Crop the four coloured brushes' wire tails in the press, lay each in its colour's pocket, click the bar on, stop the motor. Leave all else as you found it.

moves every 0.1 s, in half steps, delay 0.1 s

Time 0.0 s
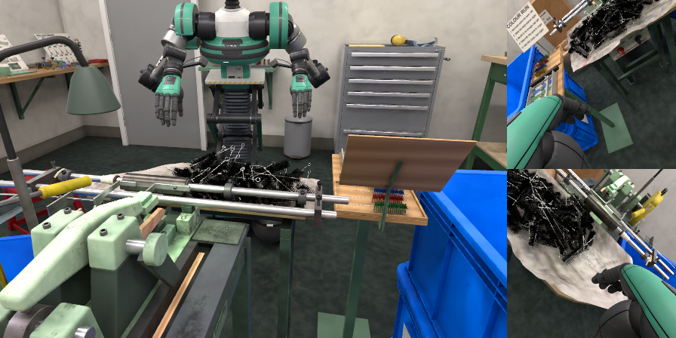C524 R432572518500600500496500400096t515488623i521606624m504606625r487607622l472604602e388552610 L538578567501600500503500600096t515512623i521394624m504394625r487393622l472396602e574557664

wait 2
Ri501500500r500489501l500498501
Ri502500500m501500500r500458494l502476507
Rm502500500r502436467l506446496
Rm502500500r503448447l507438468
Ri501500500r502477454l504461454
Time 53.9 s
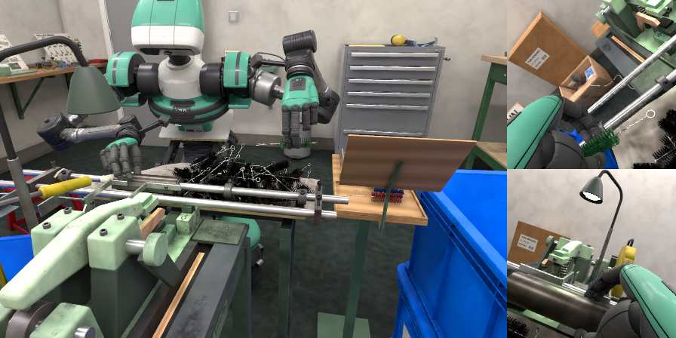C524 R425586425531571436485437423042t515520624i523573625m507579625r490541561l479540555e336581509 L518560423511599498519499598019t515471624i524437625m506436625r490458556l478459551e549561508

L390498474497500489500
L390500474497500489500
L390500474497500489500
L390498474494500490500
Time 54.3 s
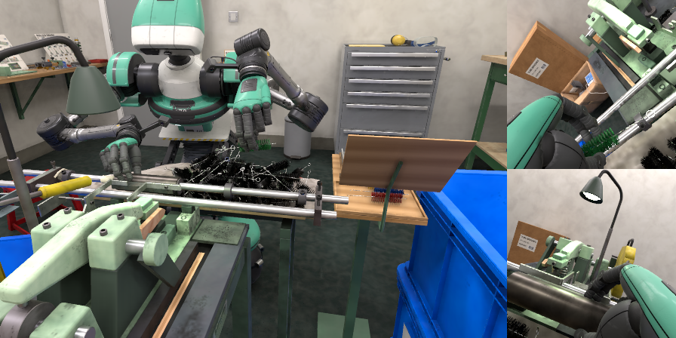C524 R425586425531571436485437423042t515520624i523573625m507579625r490541561l479540555e336581509 L492560416520598497519499598019t515471624i524437625m506436625r490458556l478459551e532562490

L390498474494500490500
L390500474497502489500e419480452
L395504465497500489500e416476457
L399508454497500489500e412476464
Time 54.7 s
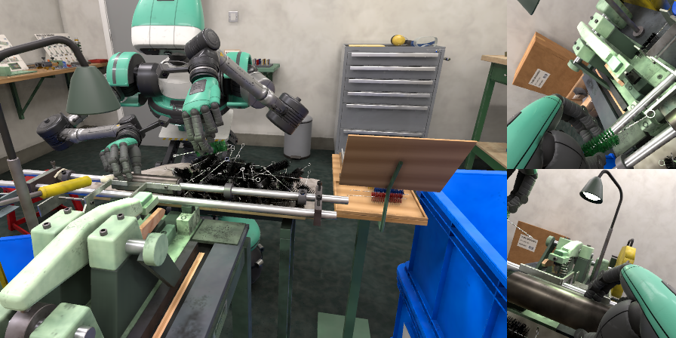C524 R425586425531571436485437424042t515520624i523573625m507579625r490541561l479540555e336581509 L469560410528596495519500598019t515471624i524437625m506436625r490458556l478459551e514558479

L407514442496500491500e408476471
L412518433496502491500e406474479
L416520429497502493500e401470483
L419520429497500493500
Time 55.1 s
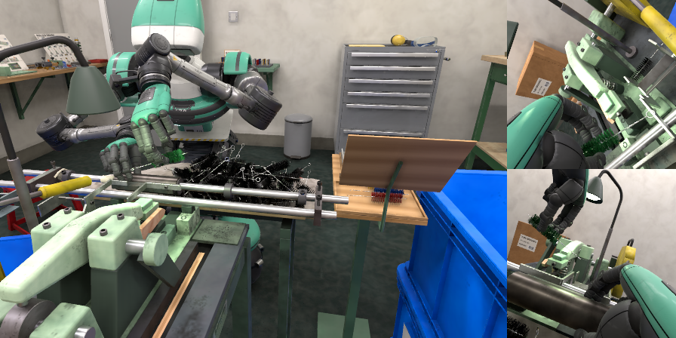C524 R425586425531571436485437423042t515520624i523573625m507579625r490541561l479540555e336581509 L452562400535594494519499598019t515471624i524437625m506436625r490458556l478459551e499553474

L430518437497500493500
L447514452496502495500
L472508472497502498500
L491504488
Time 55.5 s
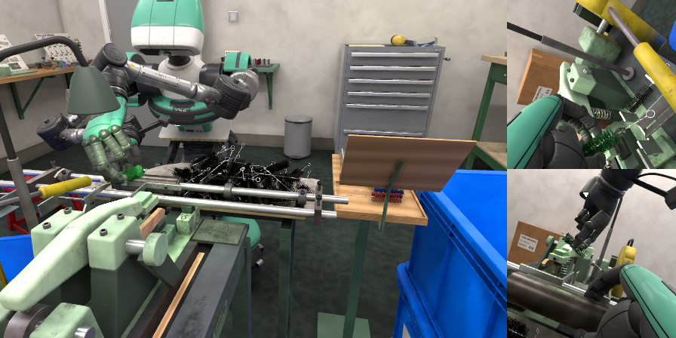C524 R425586425531571436485437423042t515520624i523573625m507579625r490541561l479540555e336581508 L437565387540592493519499598019t515471624i524437625m506436625r490458556l478459551e477546474

L500502496497500501500
hold
hold
hold
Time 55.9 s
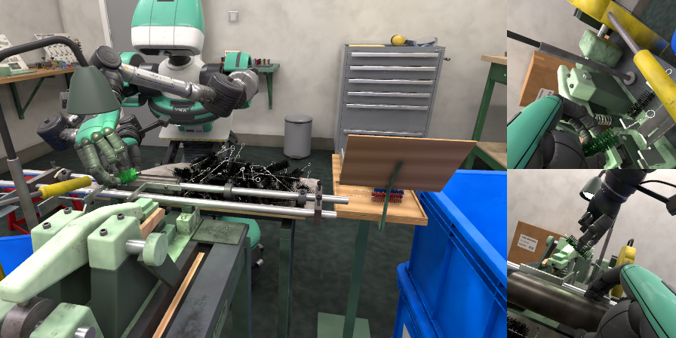C524 R425586425531571436485437423042t515520624i523573625m507579625r490541561l479540555e336581508 L436566386540591492519500598019t515471624i524437625m506436625r490458556l478459551e476545474

hold
hold
hold
Lt502489497r500499499l500499500
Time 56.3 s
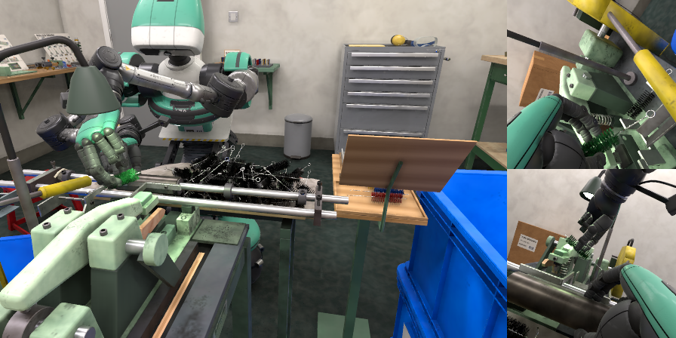C524 R425586425531571436485437423042t515520624i523573625m507579625r490541561l479540555e336581508 L436566386540591492519500598019t515471624i524437625m506436625r490458556l478459551e476545474

hold
L497504498
L484514500502498504500
L470526503502498508500
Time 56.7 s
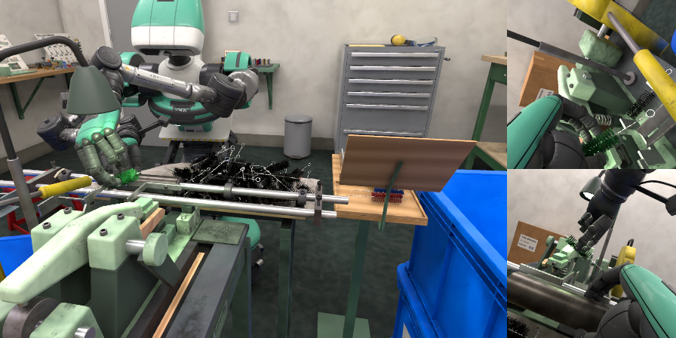C524 R425586425531571436485437423042t515520624i523573625m507579625r490541561l479540555e336581508 L436566385540591492519500598019t515471624i524437625m506436625r490457556l478458551e474545474

L462538505503498514500e492506502
L463542504503498518500e502504501
L477540503505498526500e521510496
L492538502507498532500e538524495
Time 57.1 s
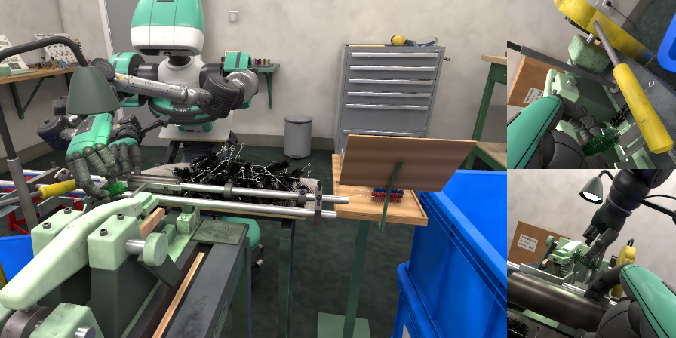C524 R425586425531571436485437423042t515520624i523573625m507579625r490541561l479540555e336581508 L429573386532595494517500598019t515471624i524437625m506436625r490457556l478458551e473546475

L503536499507498532500e544534493
L504532498506500529500
L503526499505500524500
L503522499502500515500
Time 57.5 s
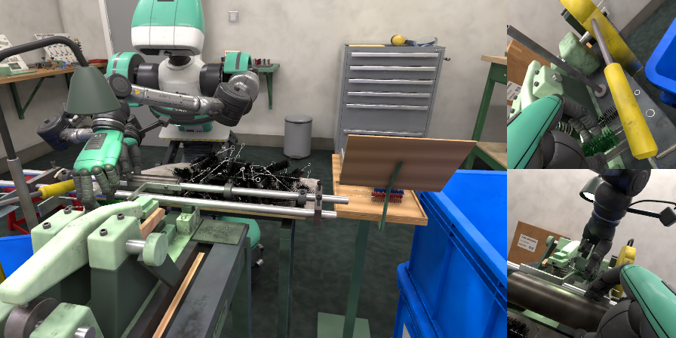C524 R425586425531570436485437424042t515520624i523573625m507580625r490541561l479540555e336582508 L427581387510599498516500599019t515471624i524437625m506436625r490457556l478458551e481552474

L503524499503500511500
L501524498502500508500
L500514500
hold
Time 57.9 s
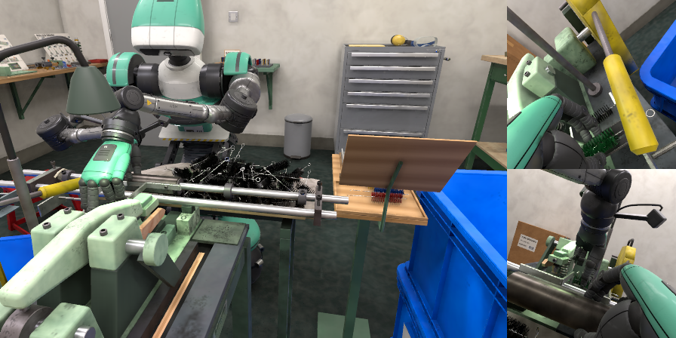C524 R425586425531571436485437423042t515520624i523573625m507579625r490541561l479540555e336582508 L427586387500600500516500599019t515471624i524438625m506437625r490457556l478458551e485557474

hold
hold
hold
hold
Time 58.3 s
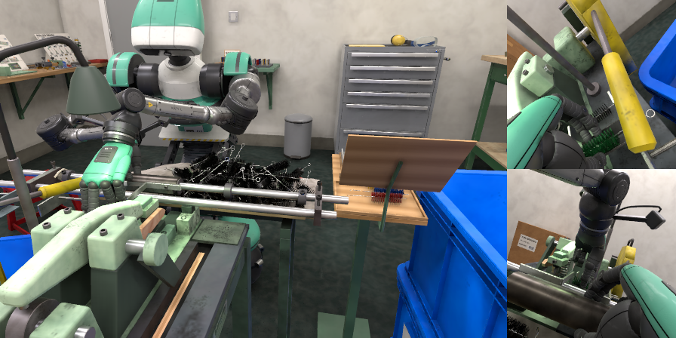C524 R425586425531571436485437423042t515520624i523573625m507579625r490541561l479540555e336582508 L427586387500600500516500599019t515471624i524438625m506437625r490457556l478458551e485557474

hold
hold
hold
Lt501490498i499505499m500504499
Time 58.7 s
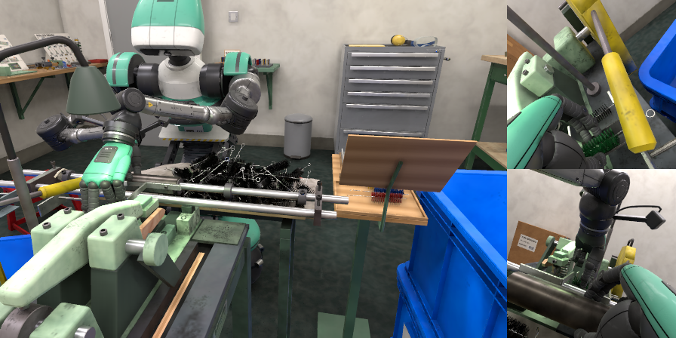C524 R425586425531571436485437423042t515520624i523573625m507579625r490541561l479540555e336582508 L427586387500600500516500599019t515471624i524438625m506437625r490457556l478458551e485557474

Lt501496499i499502499m500501499
Lt500501500i500499500m500499500
Lt500501500
Lt500501500i500498500m500498500
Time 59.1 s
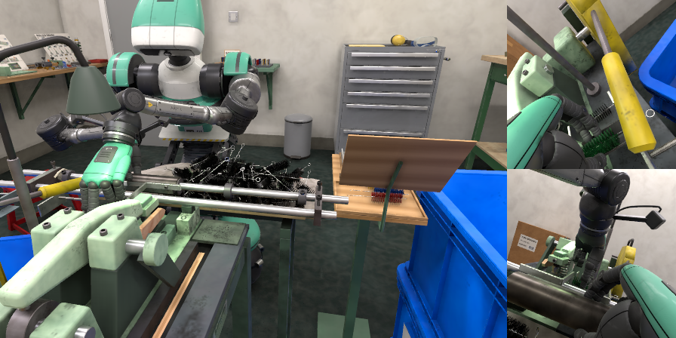C524 R425586425531571436485437423042t515520624i523573625m507579625r490541561l479540555e336582508 L427586387500600500516500599021t515473624i524438625m506436625r490457556l478458551e485557474

Lt500502500i500497500m500497500
Lt500502500i500496500m500497500
Li501495500
Li501495501
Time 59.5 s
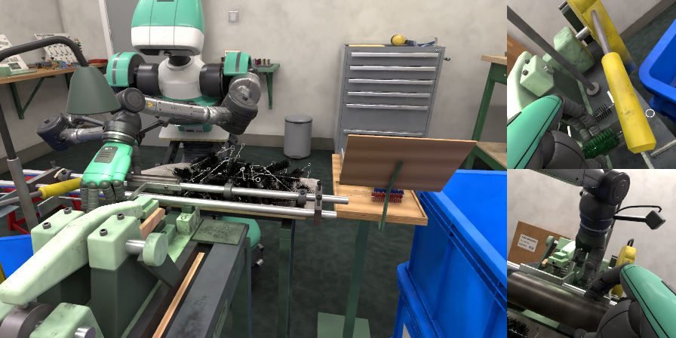C524 R425586425531571436485437423042t515520624i523573625m507579625r490541561l479540555e336582508 L427586387500600500516500599025t515475624i524437624m506434624r490457556l478458551e485557474

Li501495501m500498500
L501500498i501495502
L503490499i501494502
L506478501500502500500
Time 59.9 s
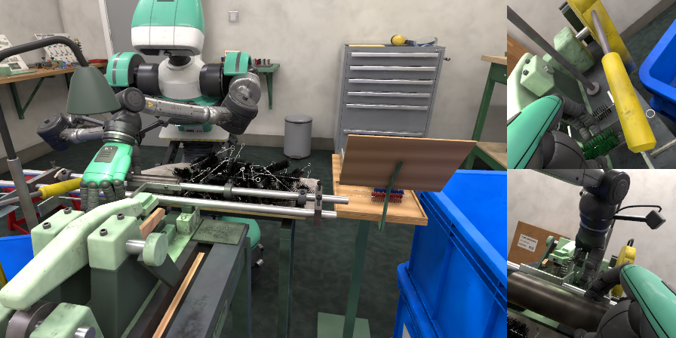C524 R425586425531571436485437423042t515520624i523573625m507580625r490541561l479540555e336582508 L427586387500600500516500599028t515475624i525433625m506432624r490457556l478458551e485557474

L509462505500504500500i500499500r500501502l500501501
R499506497 L512452507500504500500i499501499m500500501r500502506l500500503
R510506494 L510456506r500501505l501501504
R524506491 L507466504502502501500r500501503l501502506
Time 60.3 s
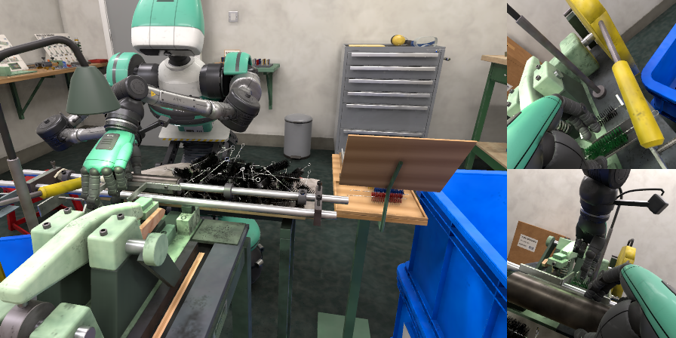C524 R425585425531571436485437424042t515520624i523573625m507579624r490541561l479540555e337582508 L429577388500600500519500598029t515475624i524431625m506432625r490459559l478459553e488554473

R528506491 L504482500r500502504
R523506493 Lm500499500l500500503
R518506492 Ll500500502
R516506493 Lr500500502
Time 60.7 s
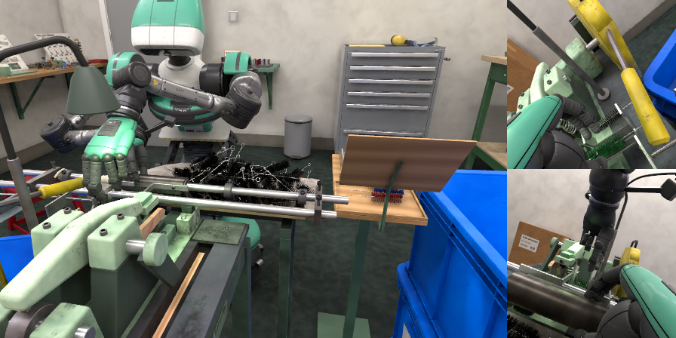C524 R429585424531571436485438423042t515520624i523573625m507579624r490541561l479540555e340583506 L430574388500600500519500598029t515476624i524431625m506432625r490461563l478461558e488553473

R516506493
R516506493 Lr500499501
R516506493e513496489 L500502500r500499501l501500501
R515506495
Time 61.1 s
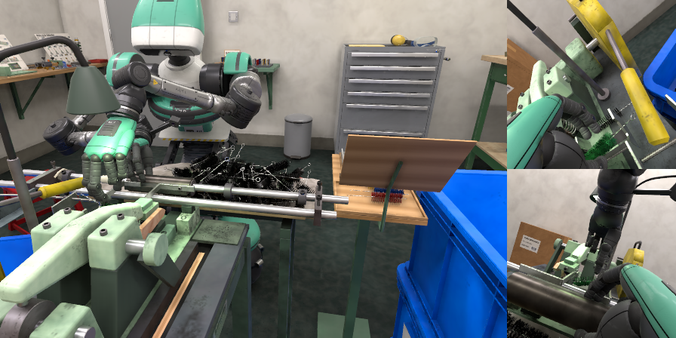C524 R433585423531571436485438423042t515520624i523573625m507579624r490541561l479540555e344584504 L430574388500600500519500598030t515476624i524431625m507431625r490461565l478461559e488553473

R510506494
hold
hold
hold
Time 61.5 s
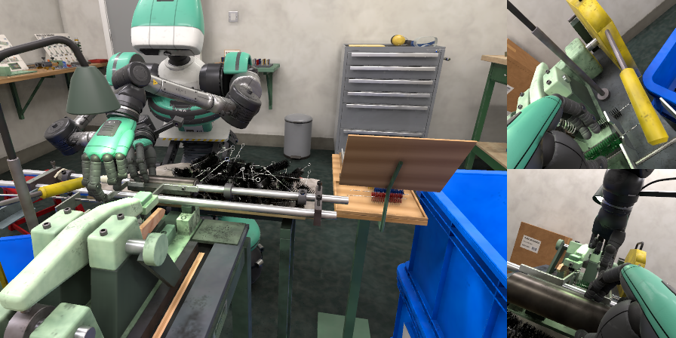C524 R435585423531571436484438423042t514520624i523573625m506579624r490541561l479540555e345583503 L430574389500600500519500598030t515476624i524431625m507431625r490460566l479461560e488553473

hold
Rt502506499i500498500
hold
R499506497
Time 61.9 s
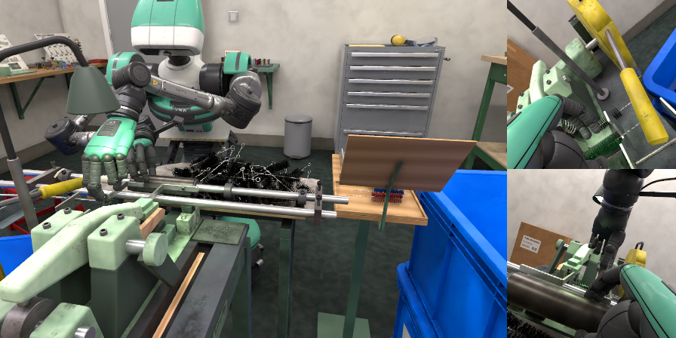C524 R435585423531571436484438423042t514520624i523573625m506579624r490541561l479540555e345583503 L430574389500600500519500598030t515476624i524431625m507431625r490460566l479461560e488553473

R489506498
R476506502
R465506505
R460506504
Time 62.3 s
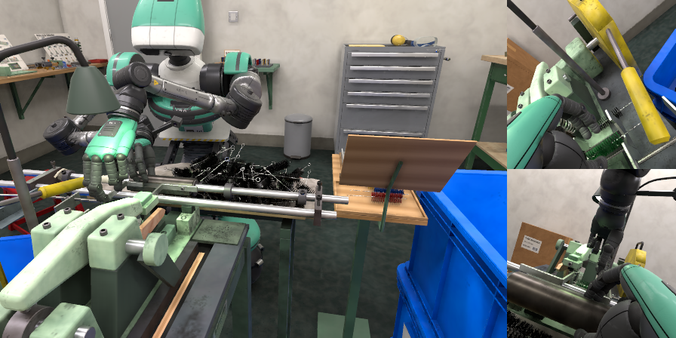C524 R432586423531571436485438423042t515520624i524573625m507579625r490541561l479540555e342583505 L430574389499600500519500598030t515476624i524431625m507431625r490460566l479461560e488553473

R460506504
R465506505e469488517
R476506502
hold
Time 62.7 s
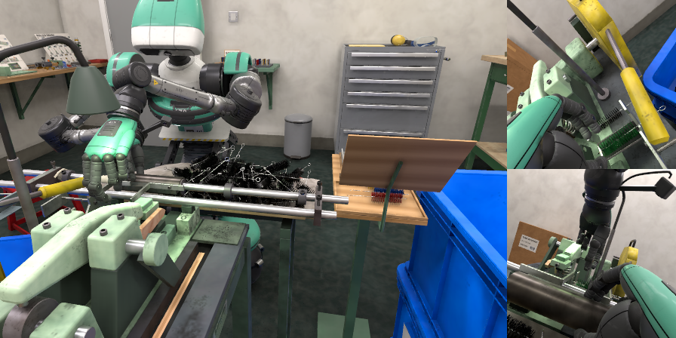C524 R425586425531570436485437424042t515520624i524573625m507579625r490541561l479540555e336581508 L430574389499600500519500598030t515476624i524431625m507431625r490460566l479461560e488553473

hold
hold
hold
hold
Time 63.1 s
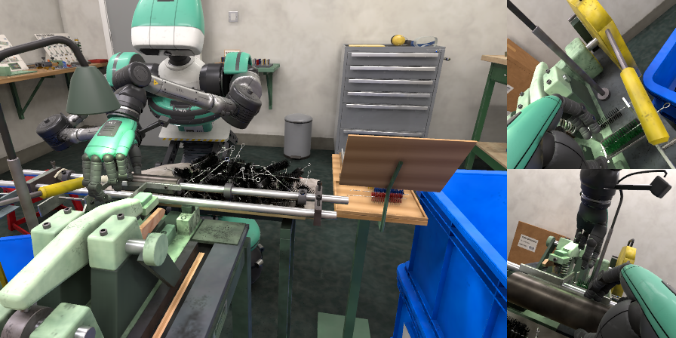C524 R425586425531571436485437423042t515520624i524573625m507579625r490541561l479540555e336581508 L430574389500600500519500598030t515476624i524431625m507431625r490460566l479461560e488553473

hold
hold
L489512496t500499500m500501500
L478524494
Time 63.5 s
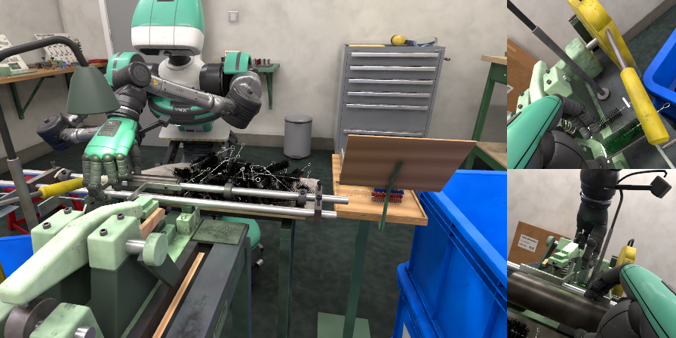C524 R425586425531571436485437423042t515520624i524573625m507579625r490541561l479540555e336581508 L430574389499600500519500598030t515476624i524431625m507431625r490460566l479461560e487553473

L471534494499502497500
L472538493
L478536494
L489530496
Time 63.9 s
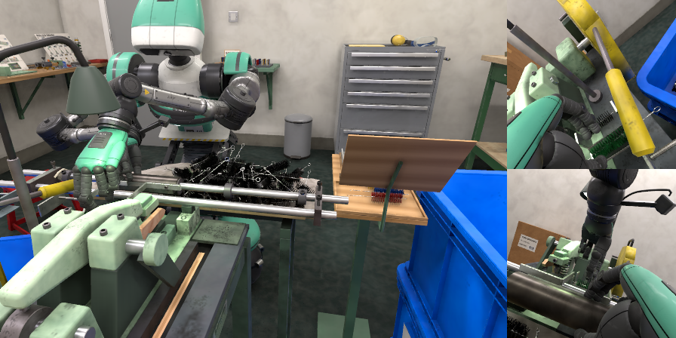C524 R425586425531571436485437423042t515520624i524573625m507579625r490541561l479540555e336581508 L425580387501600500520500598028t515475624i524431625m506432625r490460566l479461560e483554474

L497526498
L500526500
hold
L501506498
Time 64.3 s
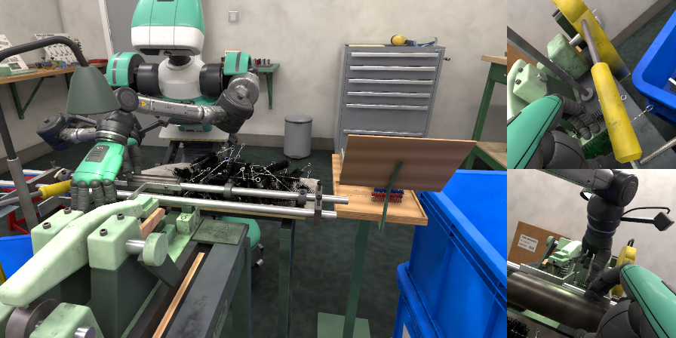C524 R425586425531571436485437423042t515520624i524573625m507579625r490541561l479540555e336581508 L423587387501600500520500598028t515475624i524431625m506432625r490460566l479461560e482557474

Li500501500
hold
hold
hold
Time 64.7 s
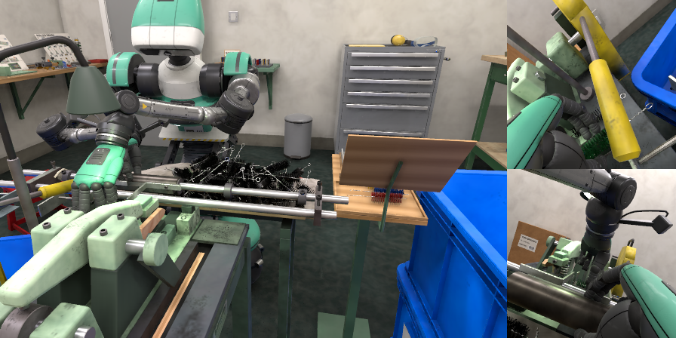C524 R425586425531571436485437423042t515520624i524573625m507579625r490541561l479540555e336581508 L423587387501600500520500598028t515475624i524431625m507432625r490460566l479461560e482557474

Li499500500
Lt500499500m500501500
Lt500494499i499502500m500503499r500500499l500500499
Lt500493499i500503500m500504499r500500497l500500497
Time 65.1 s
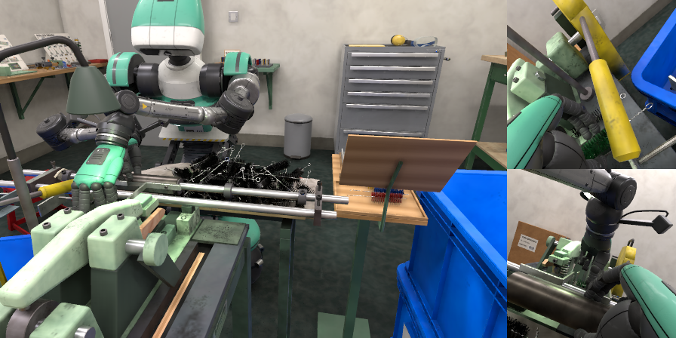C524 R425586425531571436485437423042t515520624i524573625m507579625r490541561l479540555e336581508 L423587387501600500520500598028t515475624i523431625m507432625r490460566l479461560e482557474

hold
Lt500494499i500504499m500504499r500500497
Lt500494499i500504499r500500497l500500498
Ll500500498
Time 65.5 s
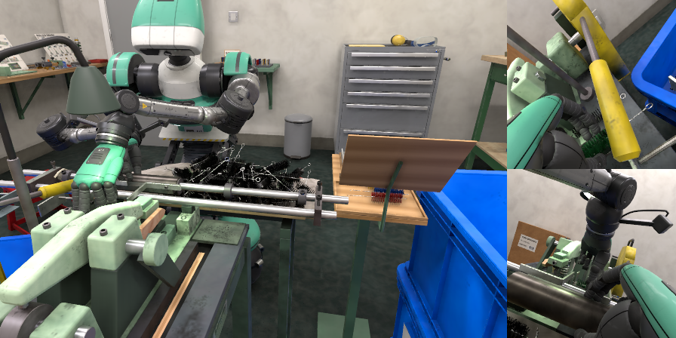C524 R425586425531571436485437423042t515520624i524573625m507579625r490541561l479540555e336581508 L423587387501600500520500598024t515472624i524433625m507433625r490460563l479461557e482557474

Lm499504499r500499498l500499498
hold
L503502499
L508498498
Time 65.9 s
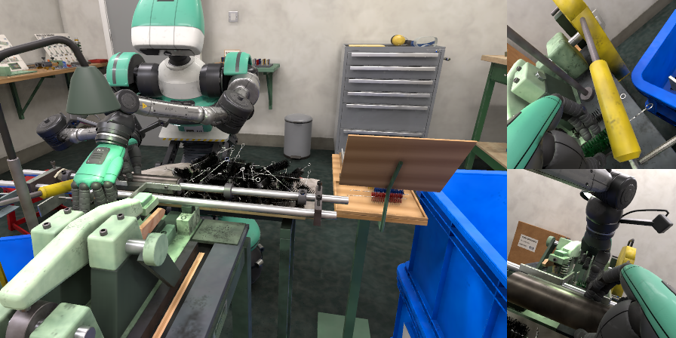C524 R425586425531571436485437423042t515520624i524573625m507579625r490541561l479540555e336581508 L423587387501600500520500598023t515471624i524434625m506434625r490459560l478460555e482557474

L516496496500498500500t501494499m500504499r500499499
L522492494
L521494496t501493498i499505499m500505498r500499498l500500498
L514502497501500503500t500491498i499506499m500505499r500499498l500499498
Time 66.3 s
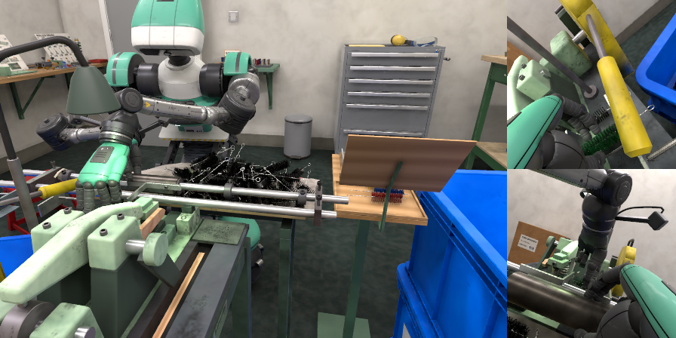C524 R425586425531571436485437423042t515520624i524573625m507579625r490541561l479540555e336581508 L426586386501600500519500598020t515469624i524434625m506435625r490459560l478459555e484557474

L508510498t500490497r500499498
L503510499m500505499r500499498l500499498
Le503496499
Lr499499498
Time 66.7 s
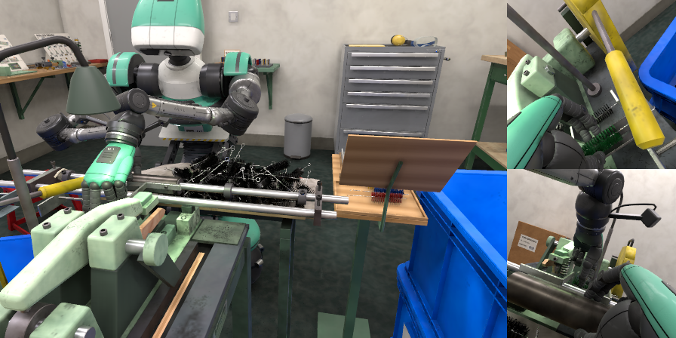C524 R425586425531571436485437423042t515520624i524573625m507579625r490541561l479540555e336581508 L428586386499600500519500598019t515469624i523435625m506436625r490457557l478458552e486558474

L501506498
hold
hold
L501502498500500500500
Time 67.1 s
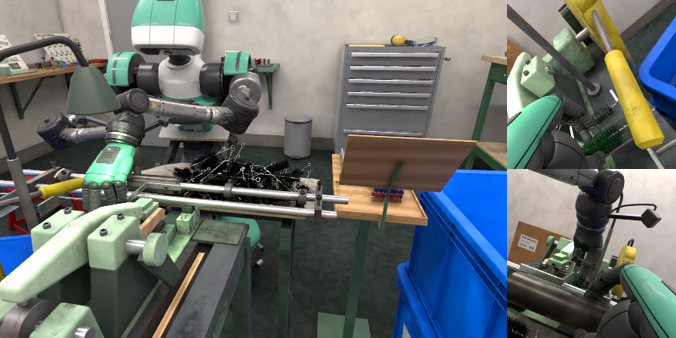C524 R425586425531571436485437423042t515520624i524573625m507579625r490541561l479540555e336581508 L428586386499600500519500598019t515469624i523436625m506436625r489457556l478458551e486557474

hold
hold
L498502499
L500500500
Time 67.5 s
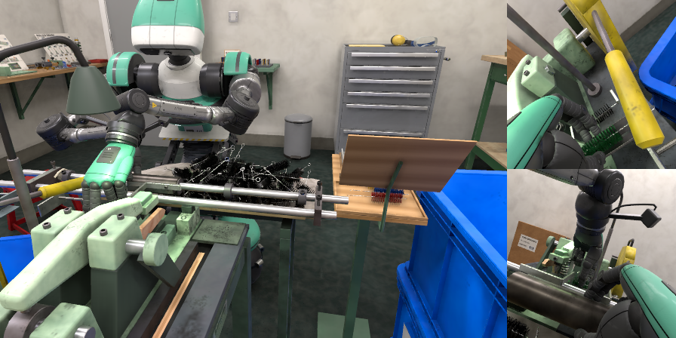C524 R425586425531571436485437423042t515520624i524573625m507579625r490541561l479540555e336581508 L428586386499600499519501598019t515469624i523436625m506436625r489457556l478458551e486557474

hold
L501502498
hold
Lt500492498i500504499m500503499
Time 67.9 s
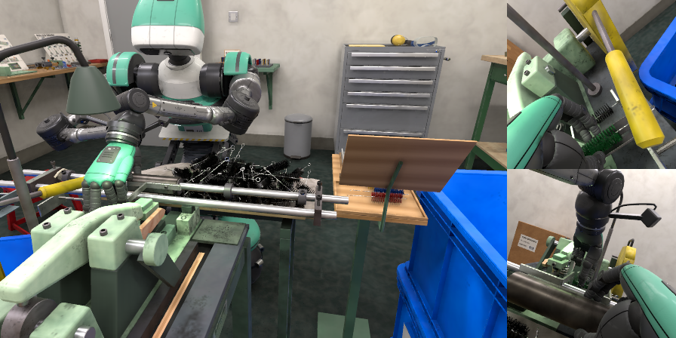C524 R425586425531571436485437423042t515520624i524573625m507579625r490541561l479540555e336581508 L428586386499600500519501598019t515469624i523435625m506436625r489457556l478458551e486557474

Lt500497500i500501500m500501500
Lt500501500i500499500m500499500
Lt500501500i500498500m500498500
Lt500501499i500498500m500497500
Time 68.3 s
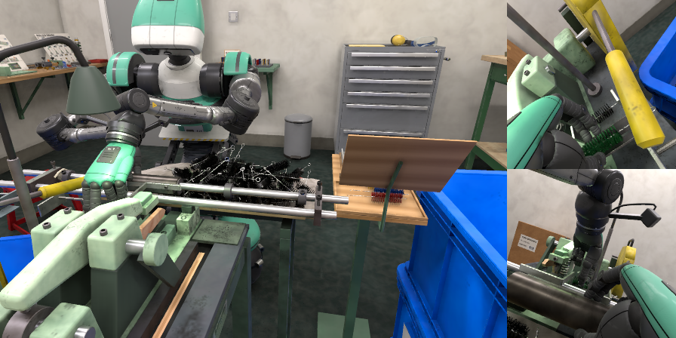C524 R425586425531571436485437423042t515520624i524573625m507579625r490541561l479540555e336581508 L428586386499600500519501598020t515471624i524435625m506436625r489457556l478458551e486557474

Lt500502499i500497500m500496500
Lt500502500i500498500
Lm500496501
L498500499t500502500r500500503l500500502
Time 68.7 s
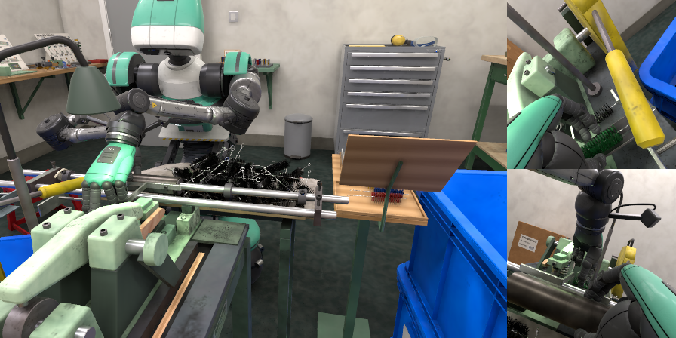C524 R425586425531571436485437423042t515520624i524573625m507579625r490541561l479540555e336581508 L429586386499600500519501598026t515473624i524432625m506432625r489457556l478458551e486557474

Lt500501500r500502506l501502505
L500498500t500501500r500501504l500501503
L502490501i500499500r500502505l501502505
L504480505501500498500r500501504l501501504
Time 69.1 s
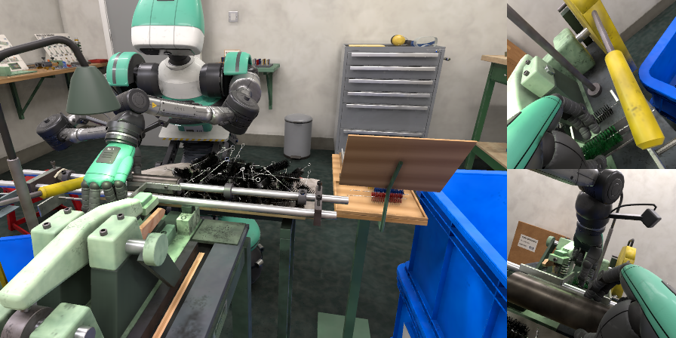C524 R425586425531571436485437423042t515520624i524573625m507579625r490541561l479540555e336581508 L428586386499600500519500598028t515475624i524432625m506431625r490458561l478460555e486557474

L505464508r501502503l501501503
R499506497 L507454509r500501503l500500502
R510506494 L507456509r500500502l500500501
R524506491 L505468508
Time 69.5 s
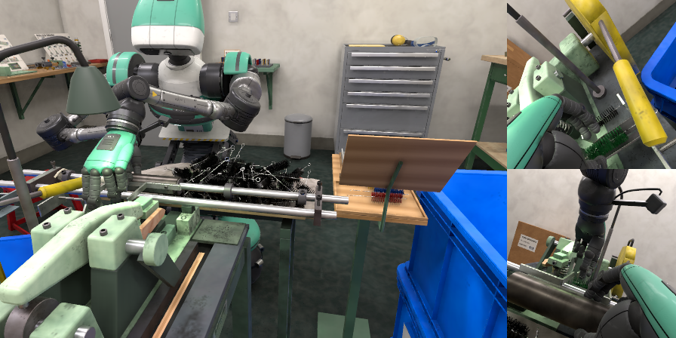C524 R425585425531571436485437424042t515520624i524573625m507579624r490541561l479540555e337581508 L430578388500600500519500598029t515475624i524431625m506431625r490460565l478461559e488554474

R528506491 L502484504
R523506493
R518506492
R516506493
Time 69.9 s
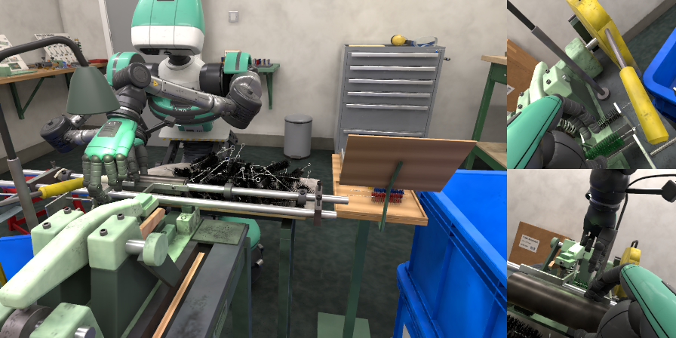C524 R430585424531571436485438423042t515520624i524573625m507579624r490541561l479540555e341583505 L430574389500600500519500598029t515475624i524431625m506431625r490460566l478461559e488553474

R516506493
R516506493
R516506493
R513506494
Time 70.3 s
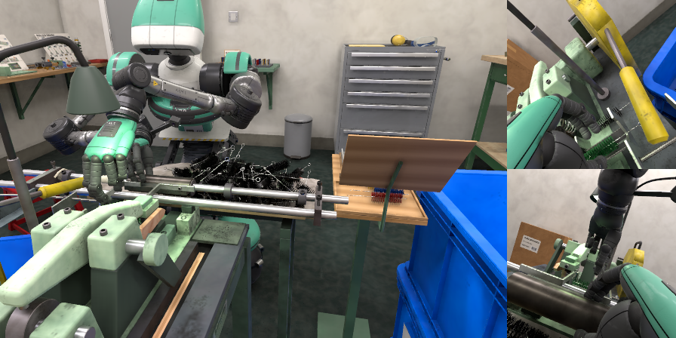C524 R434585423531571436485438423042t515519624i524573625m507579624r490541561l479540555e344583504 L430574389500600500519500598029t515475624i524431625m506431625r490460566l478461559e488553474

R510506494
Re501494494
R502506497
L501500498
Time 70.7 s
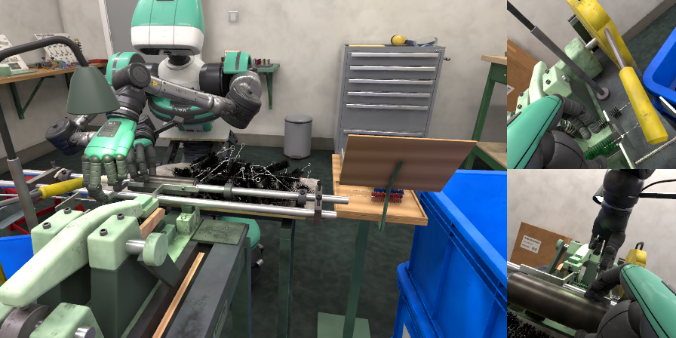C524 R435585423531571436484437424042t514519624i523573625m506579624r490541561l479540555e345583503 L430575389500600500519500598029t515475624i524431625m506431625r490460566l478461559e488553473

hold
hold
hold
R499506497
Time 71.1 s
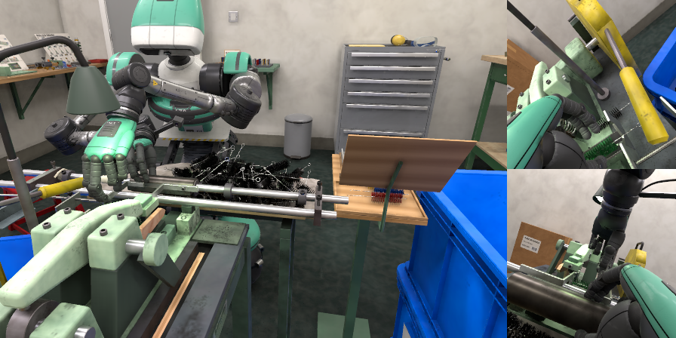C524 R435585423531571436484438423042t514519624i523573625m506579624r490541561l479540555e345583503 L430574389500600500519500598029t515475624i524431625m506431625r490460566l478461559e488553473

R488506500
R476506502
R463506504
R457506505
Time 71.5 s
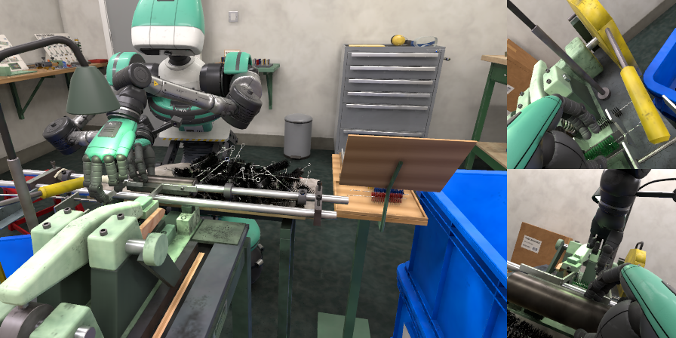C524 R433586423531571436485438423042t515520624i524573625m507579625r490541561l479540555e343583504 L430575388500600500519500598029t515475624i524431625m506431625r490460566l478461559e488553474

R460506504
R466506503
R478506501
R489506498
